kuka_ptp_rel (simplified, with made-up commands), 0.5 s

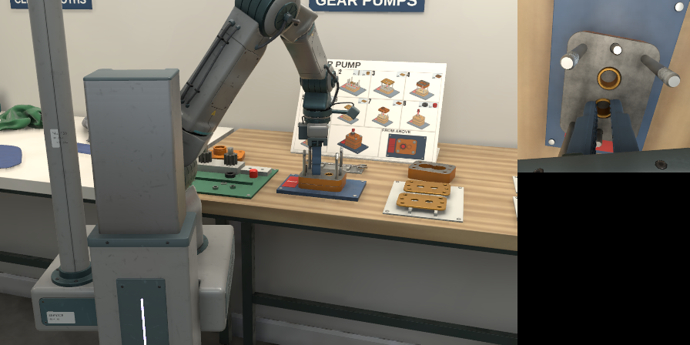R joints -81 -30 -118 116 -33 54 74, 339 -325 46, 0 0 -100, -100 4 0, 13. Torso joints 446. Camera -1068 -212 492, 95 2 -31, 2 -100 -1

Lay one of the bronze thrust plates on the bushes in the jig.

PTP_REL {A1 5.92, A2 5.05, A3 6.78, A4 -4.00, A5 6.62, A6 7.38, A7 -5.29}
